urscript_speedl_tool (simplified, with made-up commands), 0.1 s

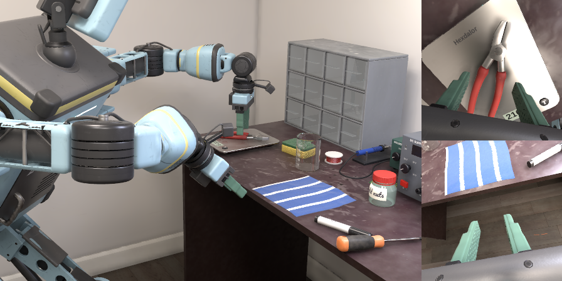R 56 501 1155, 60 72 34, 49 0 -87, 38. L 104 523 1693, 0 100 0, -28 0 -96, 66. Camera 1327, 0 32 95, 100 0 0

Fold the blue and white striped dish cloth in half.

right: speedl(in_tool([0.000, 0.000, 0.000, 0.00, 0.00, 0.00]), a=5)
right: rq_move(167)
left: speedl(in_tool([0.063, 0.155, -0.106, 0.01, 0.09, -0.27]), a=5)
left: rq_move(102)
